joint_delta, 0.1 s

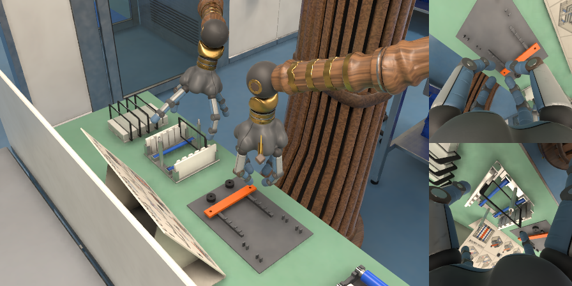R joints 75 29 -133 118 5 -85 -37, 453 -38 120, 33 6 -94, -17 98 0, 165, tips 0 -93 179, 146 0 157, 0 92 179, -145 0 158. L joints 70 73 -133 122 50 -67 -103, 428 297 148, 0 0 -100, 98 18 0, 37, tips 0 28 179, 28 0 179, 0 -28 178, -28 0 179. Torso joints 602. Base. Camera 945 1001 928, -38 -69 -62, -87 49 0

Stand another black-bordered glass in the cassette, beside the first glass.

R517533513533532493487501t500500500i500500500m500500500r499500499 L499500500500500499501501t500500500i499500500m500500500r500500500 B500500500
